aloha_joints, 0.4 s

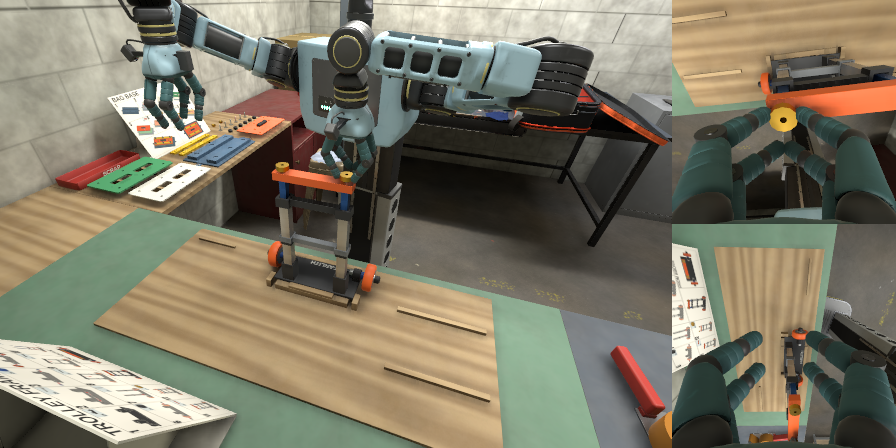R joints 120 43 -96 94 113 -103 -141, 464 -188 439, -2 0 -100, -97 -22 1, 40, tips 18 -28 131, 19 28 131, -19 28 131, -19 -28 131. L joints 112 50 -92 124 -66 95 -10, 348 141 363, -8 -1 -100, 8 -100 0, 21, tips 19 18 131, 19 -19 131, -19 -6 127, -19 7 127. Torso joints 809. Base. Camera 876 408 652, -71 -39 -58, -50 86 3
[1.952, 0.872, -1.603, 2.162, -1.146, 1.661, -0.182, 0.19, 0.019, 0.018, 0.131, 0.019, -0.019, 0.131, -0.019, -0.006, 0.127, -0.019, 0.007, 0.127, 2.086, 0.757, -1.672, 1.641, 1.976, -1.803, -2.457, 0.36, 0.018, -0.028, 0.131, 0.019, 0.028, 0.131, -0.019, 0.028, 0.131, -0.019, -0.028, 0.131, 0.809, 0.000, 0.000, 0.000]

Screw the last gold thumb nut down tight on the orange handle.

[1.875, 0.870, -1.524, 2.158, -1.224, 1.769, -1.238, 0.05, 0.019, 0.008, 0.128, 0.019, -0.004, 0.126, -0.019, -0.004, 0.126, -0.019, 0.005, 0.126, 2.086, 0.756, -1.672, 1.639, 1.976, -1.803, -2.457, 0.36, 0.018, -0.028, 0.132, 0.019, 0.028, 0.131, -0.019, 0.029, 0.131, -0.019, -0.028, 0.131, 0.809, 0.000, 0.000, 0.000]
